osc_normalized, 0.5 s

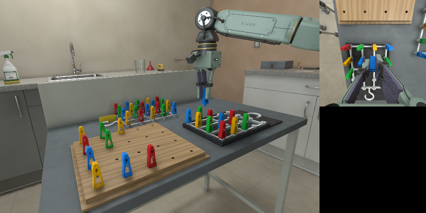R 737 -12 150, 0 1 -100, 92 39 0, 12. Camera 146 228 281, 96 -11 -27, -13 -99 -4

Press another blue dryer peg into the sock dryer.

[0.245, -0.461, -0.321, 0.000, 0.000, 0.000, 0.88]
